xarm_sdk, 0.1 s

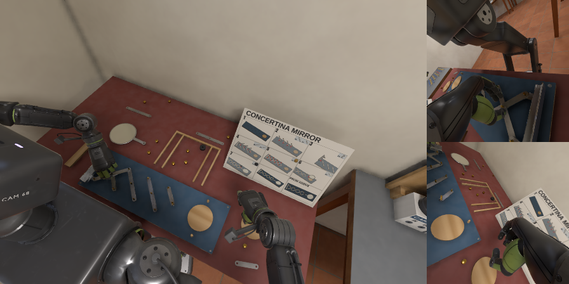R 290 -354 159, 0 1 -100, 81 58 1, 10, tips 18 29 106, 18 65 108, 6 43 74, -10 40 66, -21 39 60. L 230 202 55, -1 -4 -100, 66 75 -3, 22, tips 15 -28 125, 23 -65 125, 7 -65 125, -10 -40 66, -21 -39 59. Base. Camera 77 -300 838, 52 18 -84, 41 -91 6
right.set_servo_cartesian([290.2, -354.4, 159.1, 179.6, -0.3, 125.6])
right.set_gripper_position(91)
right.move_thumb(17.6, 28.8, 106.5)
right.move_index(17.7, 65.0, 107.9)
right.move_middle(6.4, 43.2, 74.1)
right.move_ring(-9.9, 40.4, 65.8)
right.move_little(-21.3, 39.3, 59.6)
left.set_servo_cartesian([229.7, 202.1, 54.8, -178.2, 1.2, 138.5])
left.set_gripper_position(191)
left.move_thumb(14.7, -28.4, 124.6)
left.move_index(23.5, -64.9, 125.3)
left.move_middle(6.6, -65.1, 125.0)
left.move_ring(-9.9, -40.4, 65.9)
left.move_little(-21.2, -38.9, 59.4)
base.move(0.0, 0.0, 0.0)

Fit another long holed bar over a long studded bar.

right.set_servo_cartesian([290.0, -354.3, 159.2, 179.6, -0.3, 125.6])
right.set_gripper_position(92)
right.move_thumb(17.5, 28.7, 106.5)
right.move_index(17.7, 64.9, 107.8)
right.move_middle(6.4, 43.3, 74.2)
right.move_little(-21.1, 39.4, 59.7)
left.set_servo_cartesian([238.6, 205.6, 75.2, -178.2, 1.2, 145.0])
left.set_gripper_position(187)
left.move_thumb(14.8, -28.9, 124.4)
left.move_index(23.5, -64.6, 125.0)
left.move_middle(6.1, -64.9, 125.0)
left.move_ring(-10.0, -40.5, 65.2)
left.move_little(-20.9, -38.9, 59.5)
